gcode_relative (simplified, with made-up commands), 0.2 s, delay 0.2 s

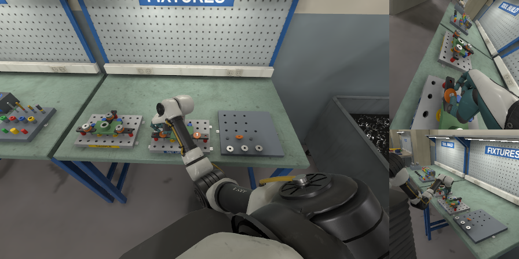R 555 -153 928, 0 0 -100, 77 64 1, 7, tips 18 32 105, 18 63 108, 6 45 63, -10 43 56, -22 42 51. Base. Head -30 50. Camera 60 -41 1535, 55 -32 -77, -50 -87 0

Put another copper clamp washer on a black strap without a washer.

G91 G1 X0.0 Y0.0 Z0.0 A0.0 B0.0 C0.0 S9.9
M100 (thumb) -0.1 -4.7 0.5
M100 (index) -0.5 5.7 1.1
